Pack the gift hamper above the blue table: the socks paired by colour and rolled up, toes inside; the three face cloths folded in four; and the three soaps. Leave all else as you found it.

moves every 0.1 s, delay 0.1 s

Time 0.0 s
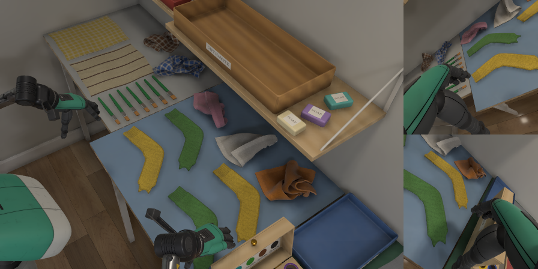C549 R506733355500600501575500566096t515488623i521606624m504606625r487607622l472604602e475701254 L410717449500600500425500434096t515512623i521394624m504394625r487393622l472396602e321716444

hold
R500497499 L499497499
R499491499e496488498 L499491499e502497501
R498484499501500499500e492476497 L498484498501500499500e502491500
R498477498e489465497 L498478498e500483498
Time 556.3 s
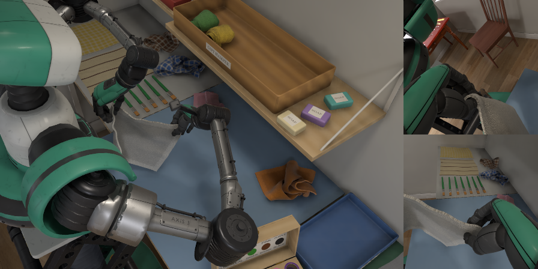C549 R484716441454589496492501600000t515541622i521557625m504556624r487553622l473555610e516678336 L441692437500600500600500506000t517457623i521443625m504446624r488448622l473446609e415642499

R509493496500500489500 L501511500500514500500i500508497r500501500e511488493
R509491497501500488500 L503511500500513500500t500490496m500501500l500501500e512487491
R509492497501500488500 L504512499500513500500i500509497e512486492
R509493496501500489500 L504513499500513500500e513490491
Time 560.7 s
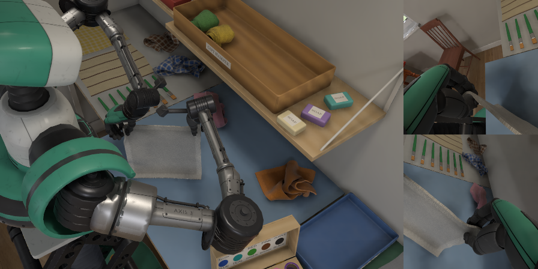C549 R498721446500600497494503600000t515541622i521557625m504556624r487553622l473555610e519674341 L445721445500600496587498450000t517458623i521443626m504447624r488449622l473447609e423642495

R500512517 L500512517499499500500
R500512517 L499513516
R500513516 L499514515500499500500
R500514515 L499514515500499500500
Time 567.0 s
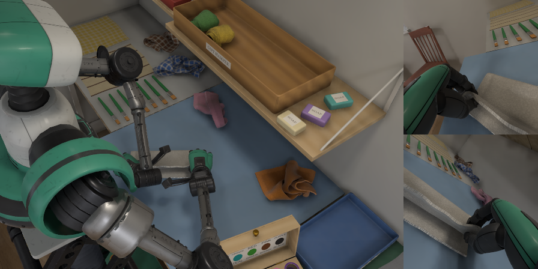C549 R498764443499592540495460591000t515542623i521558626m505556625r487552622l473554610e504695324 L446764442499592540581524446000t517458623i521443626m504447624r488449622l473447609e445676467

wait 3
Rt501506498i500493497m500499499r500502500l499502500 Lt499494498i499506498m500499500r500498500l499498500
Rt500497500i500498499m500502500r500506500l500506500 Lt498502500i500500499m500495501r500493500l500494500
Rt500491502i500503500m500505501r500509500l499509500 Lt498509501i500496499m500492501r500492499l500492500
Rt500489502r500508500l500506500 Lt498510501i500496499r500491500
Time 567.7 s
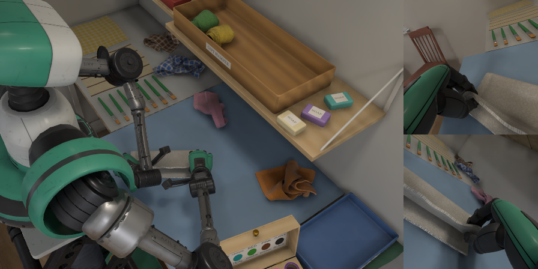C549 R498764443499592540495460591002t515541623i521558625m504558625r487556622l472558609e504695324 L446764442500592540581524446001t516459623i521442625m504444624r488445622l473443609e445676467

Ri500504500l500505500 Lt499509501i500496500l500494500
Ri500501500 Lt500503501
Rt500499500
Rt500499500i500501500m500502500r500501500l500502500 Lt500502500i500498500m500497500r500497500l500497500
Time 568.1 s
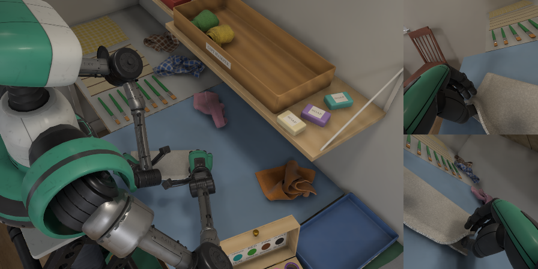C549 R499764443499592540495460591015t515531624i521562626m504561626r487562622l472564610e504695324 L446764442500592540581524446015t515469625i521438625m504439625r488438622l473436609e445676467

R500499499t500498500i500503500m500503500r500503500l500503500 L500500499i500497500l500497500
R500498498t500499500i500502500r500502500l500501500 L500499497t500501500i500498501r500499500l500498500
R500497496t500495500i500505500m500505500r500505500l500504500 L500498496t500504500i500496501m500496501r500496500l500496500
R500497495t500498500i500501500m500502500r500501500l500501500 L500497495t500502500i500498500m500498500r500498500l500498500
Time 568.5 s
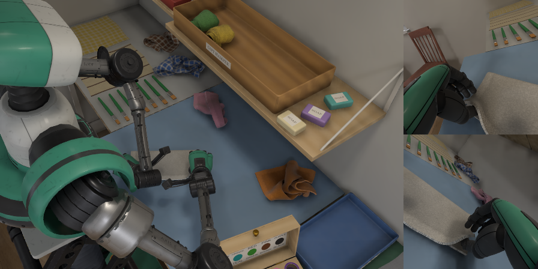C549 R499763442499592540495460591019t515530624i521564626m504564626r487565622l473567610e504695324 L446763441500592540581524446020t515470625i521435626m504436625r488435622l473433609e445676467

R500497495t500494500i500505500m500505500r500505500l500505500 L500496494t500506500i500495500m500495500r500495500l500495500
R499496495t500499500i500501500m500501500r500501500l500502500 L500495494t500501500i500499500m500499500r500499500l500499500
R499494494t500495500i500505500m500505500r500505500l500505500 L500494495t500505500i500495500m500495500r500495500l500495500
R500492494t500499500i500502500m500501500r500501500l500501500 L500492495t500501500i500499500m500499500r500499500l500499500e504495497
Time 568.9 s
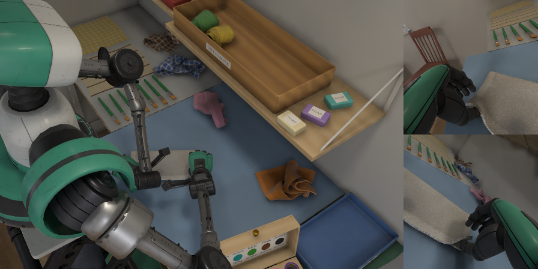C549 R499761440499592540495460591029t515525624i521568626m504569626r487569622l473571610e504694321 L446761438500592540581524446029t515475625i521431626m504431625r488431622l473429609e446676466

R500490494t500495500i500505500m500505500r500505500l500505500 L500490494t500505500i500495500m500495500r500495500l500495500
R500488494t500499500i500501500m500501500r500501500l500501500 L500488494t500501500i500499500m500499500r500499500l500499500
R500487494t500495500i500505500m500505500r500505500l500505500 L500487494t501505500i500495500m500495500r500495500l500495500
R500486494t500498500i500501500m500501500r500501500l500501500 L500486494t501501500i500499500m500499500r500499500l500499500
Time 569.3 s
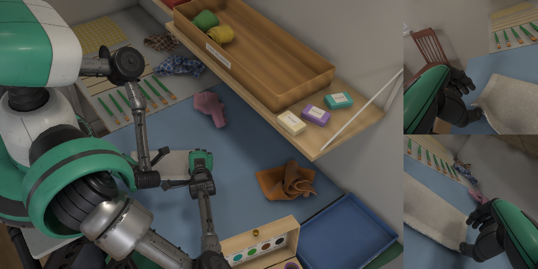C549 R499757437499592540495460591035t515522624i521572626m504572626r487573622l473575610e505692318 L447757436500592540581524446035t514478625i521428626m504428625r488427622l472426609e447674465

R500487495t500496500i500504500m500504500r500504500l500504500 L500487495t500504500i500496500m500496500r500496500l500496500
R500490496t500497500 L500490496i500498500
R500495497
L500498499
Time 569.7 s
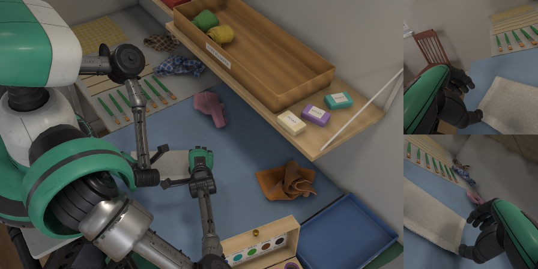C549 R499753435499592540495460591044t515518624i521576626m504576626r487577622l473579610e506689315 L446753434500592540581524446043t515482625i521424626m504424625r488423622l472421610e448672466

hold
hold
R501499500 L500499500501497497500t500501500i500499500l500499500
R502498500 L501498500501494494500t500502500i500498500m500498500r500498500l500498500
R503497499 L502497501501491491500t500503500i500497500l500498500
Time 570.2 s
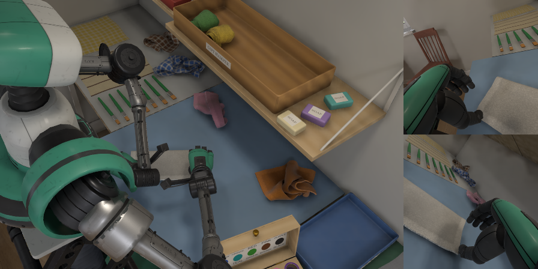C549 R499752435499592540495460591044t515517624i521576626m504577626r487577622l473579610e506689315 L447752434502591541584521450045t515483625i521423626m504423625r488422622l472420610e448672466

R504496499500499501500 L502496502501489489500i500498500
R504496498 L502495501501488487500t500503500i500497500m501498500r500497500l500497500
R505497498 L502495501501488487500i500498500r500498500l500498500
R504497498 L501495501501488487500t500503500i500497500m500497500r500497500l500497500
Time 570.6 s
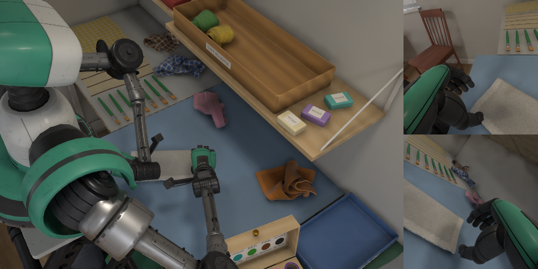C549 R501751435498592540494460591044t515517624i521576626m504577626r487577622l473579610e508686315 L448751435510590543592508463051t515486625i521420626m504421625r488420622l472418610e446670469

R505496499500499500500 L501495501501488487500
R504496499 L502495501501487487500t500503500i500498500m500497500r500497500l500498500
R505497498 L502495502501487488500i500498500l500498500
R504497498 L502494501500487488500m500498500r500498500
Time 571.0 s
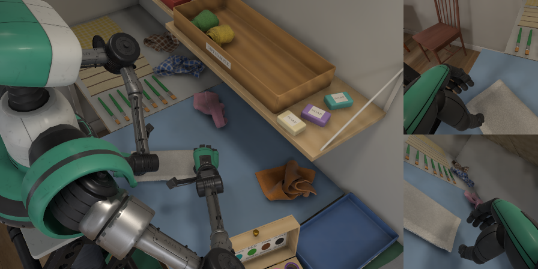C549 R503750434498592540493460591044t515517624i521576626m504577626r487577622l473579610e510682315 L449748436519586548598489482057t514489625i521417626m504417625r488416622l472414610e443668475

R504496499501499500500 L501494501500486489500t501502500i500498500m500498500r500498500l500498500
R503497499 L501494501500486489500
R505497498 L501494502501486489500t500502500i500498500m500498500r500498500l500499500
R504496498499499501500 L502494501501486489500e495493508
